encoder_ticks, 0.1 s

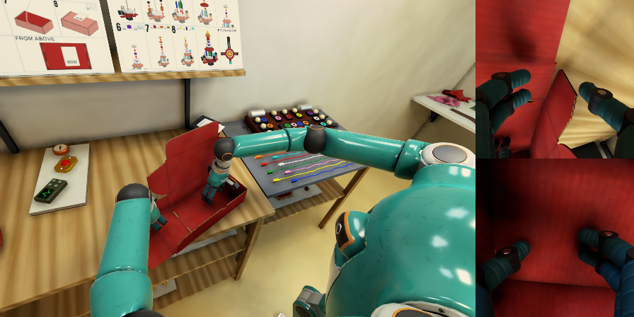R joints 88 22 -68 61 70 -81 -40, 571 -8 19, 6 1 -100, -11 99 0, 50, tips 0 -35 145, 12 31 146, -12 33 147. L joints 81 59 -72 77 88 -52 -140, 637 224 56, 32 -27 -91, 95 14 29, 50, tips 0 34 146, 12 -33 147, -12 -33 147. Torso joints 445. Base. Camera 237 421 701, 39 -64 -66, -76 -63 15
3048,2299,1272,2740,2849,1122,1592,50,0,-35,145,12,31,146,-12,33,147,2972,2721,1229,2926,3045,1458,456,50,0,34,146,12,-33,147,-12,-33,147,445,0,0,2048

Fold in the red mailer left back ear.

3043,2293,1263,2732,2839,1127,1594,51,0,-33,145,12,36,149,-12,33,147,2976,2720,1230,2926,3044,1456,459,50,0,35,146,12,-33,148,-12,-33,147,444,0,0,2048
